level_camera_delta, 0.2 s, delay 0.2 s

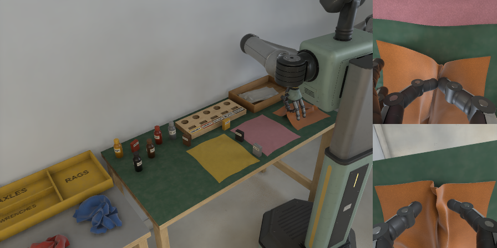R 694 1028 1669, 0 100 0, 51 0 -86, 35, tips 0 -28 144, 23 102 129, 0 25 147, -23 103 129. L 528 1024 1572, 0 100 0, -53 -1 85, 0, tips 0 13 143, 23 -78 145, 0 -3 141, -23 -77 145. Base. Camera 1083, -3 57 82, 100 6 0

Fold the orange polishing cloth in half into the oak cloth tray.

R499512496499502500499t500500500i500500500m500500500r500500500 Lt500471483i500500500m500531477r500500500 B500500500
